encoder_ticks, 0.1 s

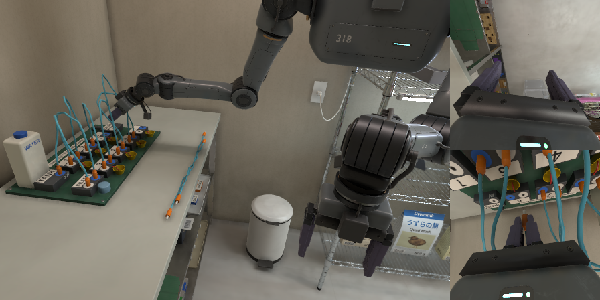R joints -17 13 78 87 -13 -49 25, 61 -848 153, 7 -72 -69, 99 14 -4, 12. L joints 32 -14 -32 74 20 -110 15, 534 -30 226, 0 0 -100, 0 100 0, 94. Torso joints 617. Base. Camera 905 -124 590, -84 -25 -48, -32 95 6
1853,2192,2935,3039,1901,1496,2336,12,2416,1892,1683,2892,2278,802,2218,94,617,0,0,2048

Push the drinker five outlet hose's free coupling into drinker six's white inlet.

1869,2253,2913,2900,1936,1570,2320,0,2416,1893,1683,2892,2278,802,2218,94,617,0,0,2048
